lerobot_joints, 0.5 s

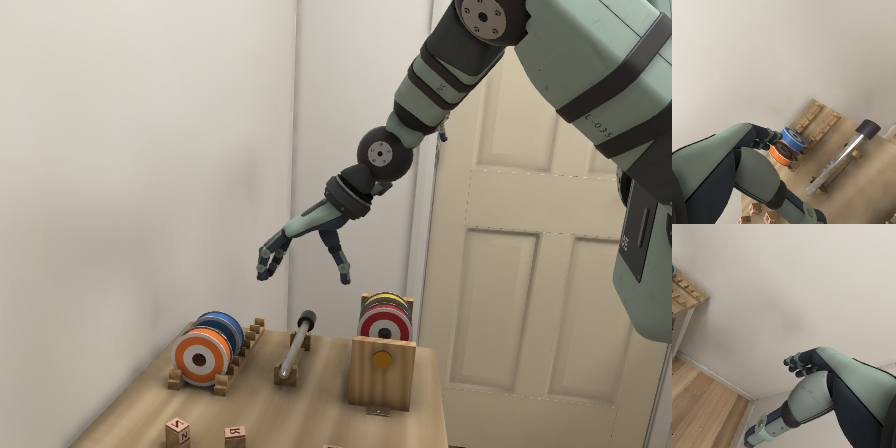R joints 168 -14 -42 108 -45 -27 2, 476 -300 1126, 0 0 -100, 100 0 0, 81, tips 13 -10 103, 18 89 104, 3 90 105, -11 90 102. L joints 133 13 51 106 61 3 11, 534 106 947, 0 1 -100, -97 -23 0, 81, tips 13 16 100, 17 -93 103, 3 -95 102, -10 -96 99. Torso joints 663. Base. Camera 277 686 1186, 34 -91 -25, -93 -36 5
{"right_j1.pos": 167.7, "right_j2.pos": -14.1, "right_j3.pos": -42.3, "right_j4.pos": 108.3, "right_j5.pos": -45.0, "right_j6.pos": -27.2, "right_j7.pos": 1.7, "right_grip.pos": 100, "right_thumb_x.pos": 12.5, "right_thumb_y.pos": -10.3, "right_thumb_z.pos": 103.3, "right_index_x.pos": 17.7, "right_index_y.pos": 89.0, "right_index_z.pos": 104.3, "right_middle_x.pos": 3.3, "right_middle_y.pos": 89.6, "right_middle_z.pos": 105.3, "right_ring_x.pos": -10.5, "right_ring_y.pos": 89.9, "right_ring_z.pos": 102.2, "left_j1.pos": 133.1, "left_j2.pos": 13.3, "left_j3.pos": 51.2, "left_j4.pos": 106.4, "left_j5.pos": 60.9, "left_j6.pos": 3.4, "left_j7.pos": 10.7, "left_grip.pos": 100, "left_thumb_x.pos": 12.9, "left_thumb_y.pos": 15.9, "left_thumb_z.pos": 100.2, "left_index_x.pos": 17.4, "left_index_y.pos": -92.9, "left_index_z.pos": 102.6, "left_middle_x.pos": 3.1, "left_middle_y.pos": -95.3, "left_middle_z.pos": 102.3, "left_ring_x.pos": -10.4, "left_ring_y.pos": -95.9, "left_ring_z.pos": 98.7, "t1.pos": 662.7, "forward.pos": 0.0, "left.pos": 0.0, "turn_left.pos": 0.0}

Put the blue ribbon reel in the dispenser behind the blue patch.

{"right_j1.pos": 167.7, "right_j2.pos": -14.1, "right_j3.pos": -42.4, "right_j4.pos": 108.4, "right_j5.pos": -45.0, "right_j6.pos": -27.2, "right_j7.pos": 1.6, "right_grip.pos": 100, "right_thumb_x.pos": 12.5, "right_thumb_y.pos": -10.3, "right_thumb_z.pos": 103.3, "right_index_x.pos": 17.8, "right_index_y.pos": 89.0, "right_index_z.pos": 104.3, "right_middle_x.pos": 3.3, "right_middle_y.pos": 89.6, "right_middle_z.pos": 105.3, "right_ring_x.pos": -10.6, "right_ring_y.pos": 89.9, "right_ring_z.pos": 102.2, "left_j1.pos": 123.2, "left_j2.pos": 11.2, "left_j3.pos": 43.3, "left_j4.pos": 78.8, "left_j5.pos": 50.4, "left_j6.pos": -2.3, "left_j7.pos": -8.4, "left_grip.pos": 100, "left_thumb_x.pos": 12.8, "left_thumb_y.pos": 16.2, "left_thumb_z.pos": 100.6, "left_index_x.pos": 17.6, "left_index_y.pos": -95.6, "left_index_z.pos": 101.0, "left_middle_x.pos": 3.1, "left_middle_y.pos": -95.4, "left_middle_z.pos": 102.2, "left_ring_x.pos": -10.3, "left_ring_y.pos": -95.6, "left_ring_z.pos": 99.2, "t1.pos": 662.7, "forward.pos": 0.0, "left.pos": 0.2, "turn_left.pos": 0.0}
